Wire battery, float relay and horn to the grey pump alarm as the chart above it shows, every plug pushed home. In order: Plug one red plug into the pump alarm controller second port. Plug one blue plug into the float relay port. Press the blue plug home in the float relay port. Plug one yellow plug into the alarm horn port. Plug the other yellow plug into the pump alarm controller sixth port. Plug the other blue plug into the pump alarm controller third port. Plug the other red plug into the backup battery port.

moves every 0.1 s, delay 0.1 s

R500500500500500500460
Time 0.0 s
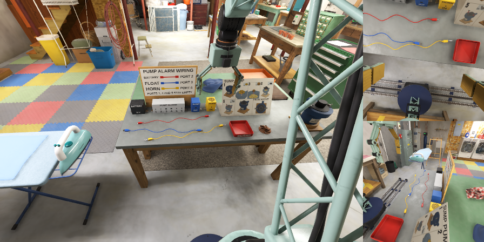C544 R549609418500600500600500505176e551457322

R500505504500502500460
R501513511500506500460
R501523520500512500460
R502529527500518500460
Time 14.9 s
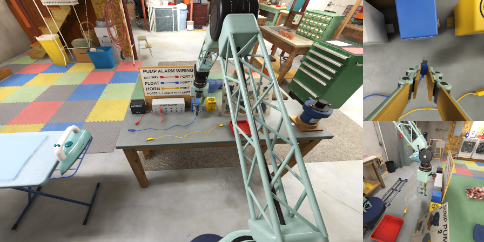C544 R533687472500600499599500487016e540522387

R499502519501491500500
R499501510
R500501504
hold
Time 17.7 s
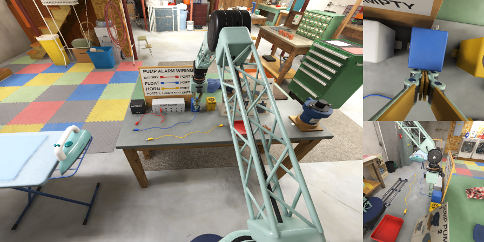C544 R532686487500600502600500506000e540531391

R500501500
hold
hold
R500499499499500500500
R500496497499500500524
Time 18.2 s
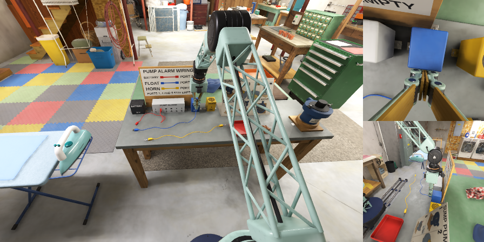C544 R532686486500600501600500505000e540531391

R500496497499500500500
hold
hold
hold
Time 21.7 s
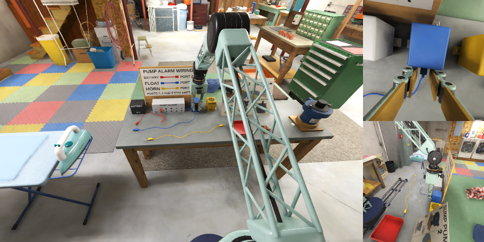C544 R532688485500600499600500505030e540532392

hold
hold
R500492494
R502484486500502500500
R510481479501508500500
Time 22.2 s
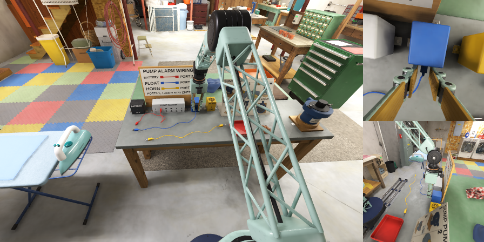C544 R533685482500600500600500504030e540528390

R520485475500514500500
R527490473499521500500
R531494474499528500500
R533499475498530501500
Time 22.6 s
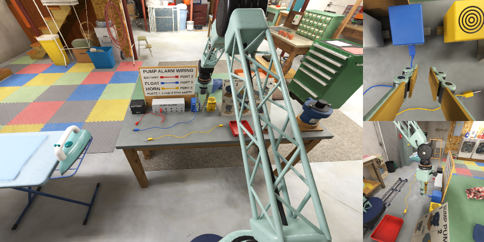C544 R542680472500600501598500479030e545518384

R534500476498530501500
R535500477498530500500
R534501476498530499500
R534502476499530499500
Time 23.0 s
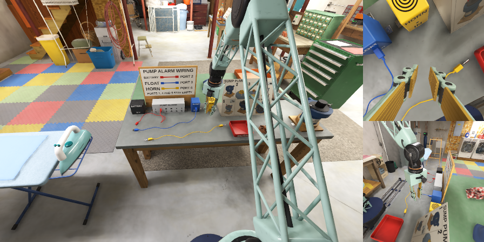C544 R557680462499600501577501437030e554510380

R534503476499530499500
R532504477498530500500
R529506479498528500500
R524505483499521499500
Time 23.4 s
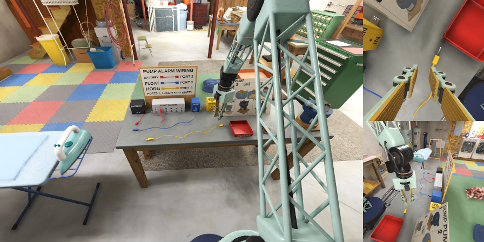C544 R572682450499600500536501407030e566506376

R517504488499514499500
R508502494
R503501498499501499500
hold
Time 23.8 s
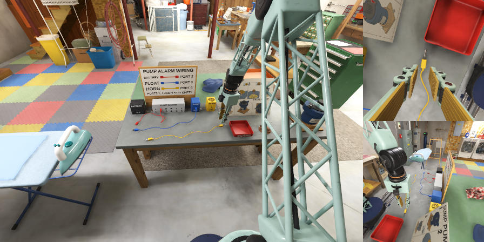C544 R577683447499600500523501403030e569505375

hold
R500512501
R500524501
R500531501
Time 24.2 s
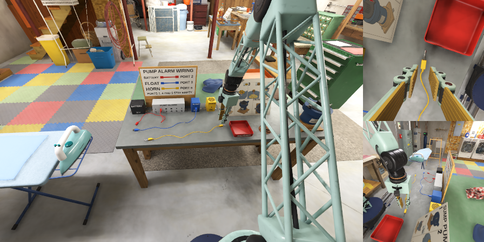C544 R577687447500600500523500403030e569506376

R500529500
R500522500
R500515500
R500505500
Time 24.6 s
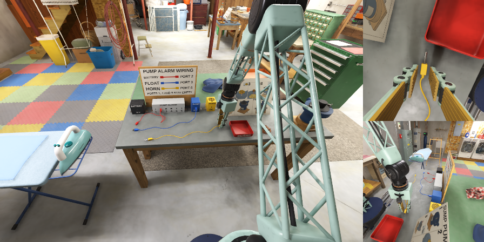C544 R577698447500600499523499403030e569515382

hold
R500500499
R500500499500500500470
hold
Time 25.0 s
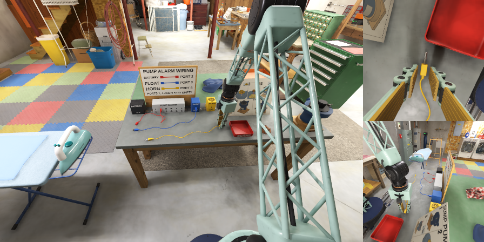C544 R577699447500600500523500403030e569516383

hold
hold
hold
hold
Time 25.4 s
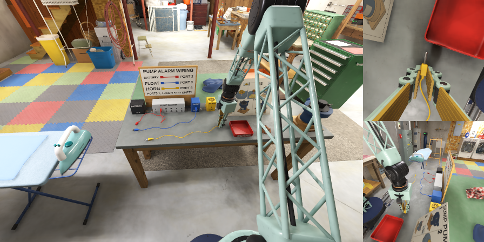C544 R577699447500600500523500403014e569516382

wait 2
R500491501500499500500
R499482502500497500500
R497480506500490500500
R494484512500483500500
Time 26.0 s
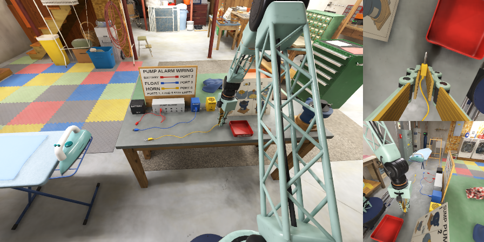C544 R577694448500600500528500404014e569513381

R492489517499476500500
R491492519500471500500
R490496520500470500500
R490497520501470500500
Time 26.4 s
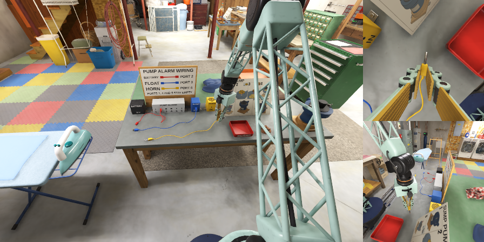C544 R573689456500600499567499426014e565514382

R490497521501469500500
R491498521501469500500
R492499522501470500500
R493500521501470500500
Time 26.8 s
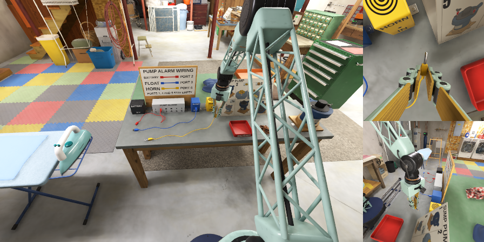C544 R569688464500600499591499460014e563517384

R494500522501471501500
R495500522501474501500
R497501520501483500500
R499502517501491500500
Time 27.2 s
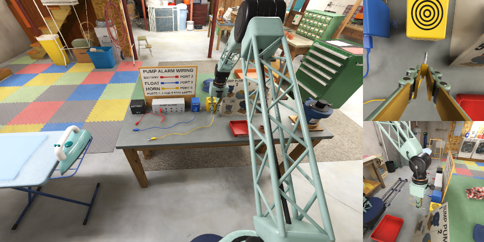C544 R567688474500600498600500500014e561523387

R500501510
hold
hold
R500499500501500500500
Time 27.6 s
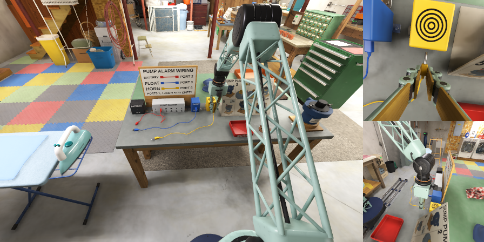C544 R567688478500600499600500505014e561527389

hold
R500501502
R500501505
R499501507
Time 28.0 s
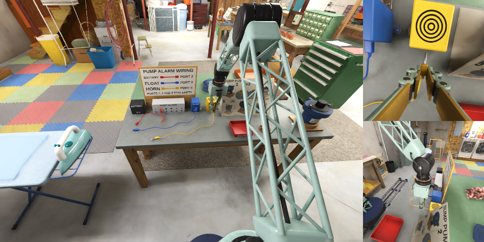C544 R567689479500600500600500505014e561527389

R499500508
R499499509
R500500510501500500500
R499501513
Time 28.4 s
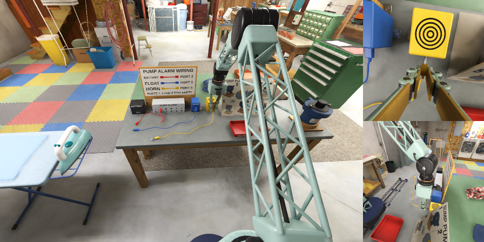C544 R566688482500600499600500505014e561530391

R499501513
R499501515
R499501516
R499501514
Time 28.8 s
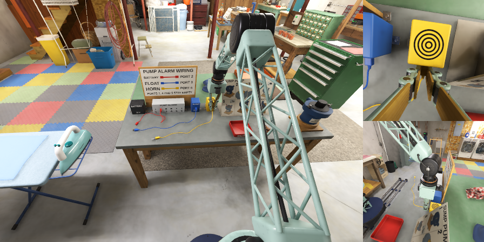C544 R566688487500600499600500505014e561533393

R500501508
hold
hold
R500500503
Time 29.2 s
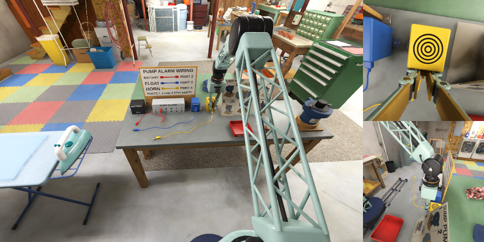C544 R566688488500600498600500505014e561535394

R500500499
hold
R500500499
hold
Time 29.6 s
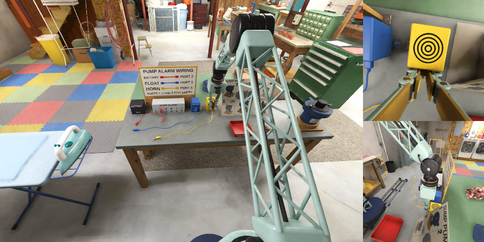C544 R566689487500600500600500505014e561533392

hold
R500500499500500500516
hold
hold
hold
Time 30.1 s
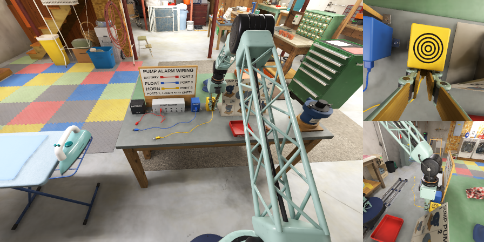C544 R566689487500600500600500505021e561534393

hold
hold
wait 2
R500491493
R498482485500499500500
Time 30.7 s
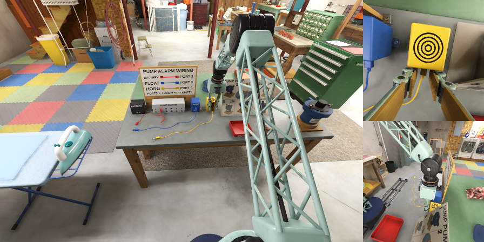C544 R566688487500600500600500505030e561533392

R487479478500494500500
R474485473499489500500
R464491471499484500500
R459495472499480500500
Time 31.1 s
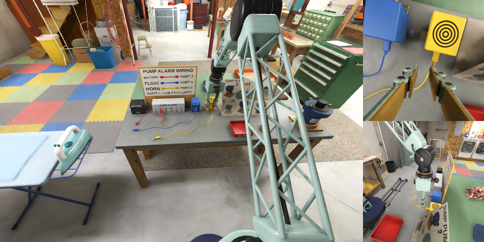C544 R558681476500600501599500517030e557521387

R457499473498479500500
R456501473498479500500
R456500474499478500500
R456500474498478500500
